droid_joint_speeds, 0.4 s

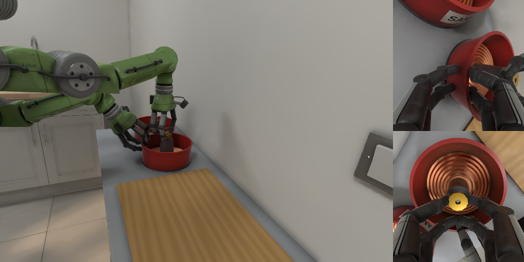R joints -36 37 31 32 136 125 -58, 548 148 984, 0 0 -100, -64 -77 0, 25, tips 19 -20 146, 18 20 146, -18 5 141, -18 -7 141. L joints -6 -29 24 115 20 -86 -171, 479 179 933, 62 2 -78, 73 -37 57, 4, tips 18 14 146, 18 -6 145, -18 -13 145, -18 6 146. Torso joints 789. Base. Camera 398 -603 1293, 32 88 -36, 94 -32 7

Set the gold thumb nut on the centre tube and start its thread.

[0.00, 0.31, -0.47, 0.15, 0.00, -0.03, 2.08, 0.92, 0.000, 0.000, 0.000, 0.000, 0.000, 0.000, 0.000, 0.000, 0.000, 0.000, 0.000, 0.000, 0.00, 0.00, 0.00, 0.00, 0.00, 0.00, 0.00, 1.00, 0.000, 0.000, 0.000, 0.000, 0.000, 0.000, 0.000, 0.000, 0.000, 0.000, 0.000, 0.000, 0.000, 0.000, 0.000, 0.000]
